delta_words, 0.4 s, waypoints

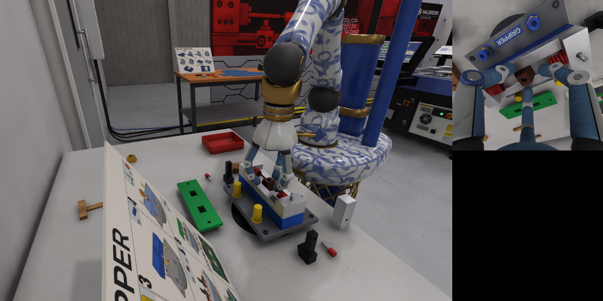R 106 296 461, 0 100 0, -57 0 -82, 40, tips 0 -29 147, 23 13 146, -25 15 146. Base. Camera 394, 1 44 90, 100 -2 0

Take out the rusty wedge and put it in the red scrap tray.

R down 1 tipaway 0 close 11t500508500i496498501m505497500 B501500500
